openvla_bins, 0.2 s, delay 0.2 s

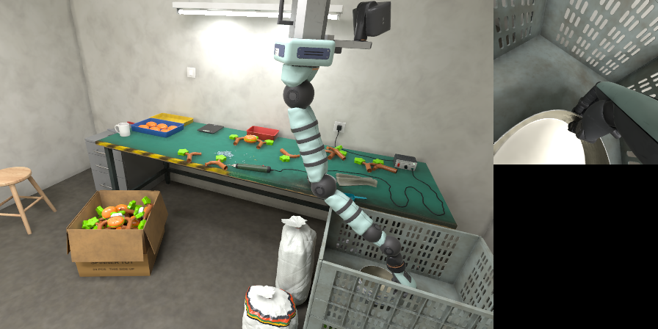R 609 522 1096, -18 85 50, 84 39 -37, 0, tips 15 40 123, 21 53 125, 5 51 124, -12 43 56, -28 41 51. Base. Camera 1544, 5 -90 -44

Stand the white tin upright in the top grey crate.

128 130 129 128 128 128 0 128 128 128 128 128 128 128 128 128 128 128 128 128 128 128 128 128 128
